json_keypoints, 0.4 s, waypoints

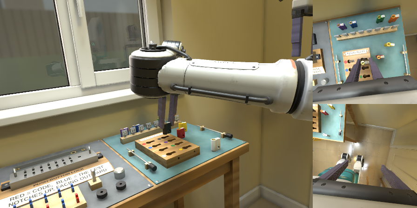R 304 -204 1145, 0 0 -100, 0 -100 0, 128. L 568 213 934, 20 3 -98, 0 -100 -3, 33. Base. Camera -37 627 1174, 83 -52 -22, -55 -83 -9
{"right": {"points": [303.8, -204.4, 1265.0, 303.7, -130.4, 1145.1, 303.8, -278.4, 1145.0]}, "left": {"points": [543.5, 209.3, 1051.4, 567.7, 186.8, 933.1, 567.6, 239.4, 934.8]}, "base": [0.0, 0.0, 0.000]}

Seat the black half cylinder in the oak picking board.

{"right": {"points": [303.4, -204.7, 1265.1, 303.3, -130.6, 1145.2, 303.4, -278.6, 1145.1]}, "left": {"points": [547.7, 215.7, 1045.4, 572.6, 210.1, 927.7, 572.6, 230.1, 928.5]}, "base": [0.2, -0.1, 0.001]}
